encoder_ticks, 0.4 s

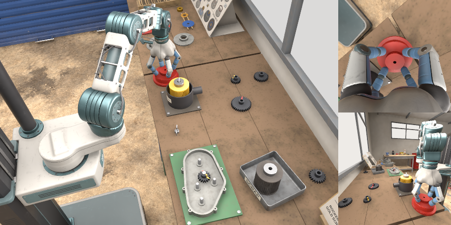R joints -7 -47 47 76 0 58 47, 507 403 55, 0 -1 -100, 99 12 0, 63, tips 0 -43 157, 40 0 156, 0 39 157, -40 0 156. Torso joints 575. Camera 305 -727 1024, 12 66 -74, 96 -25 -7
1967,1518,2582,2908,2051,2707,2580,63,0,-43,157,40,0,156,0,39,157,-40,0,156,575

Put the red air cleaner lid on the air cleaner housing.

1967,1517,2582,2908,2051,2705,2580,50,0,-33,158,32,0,158,0,32,158,-32,0,158,575
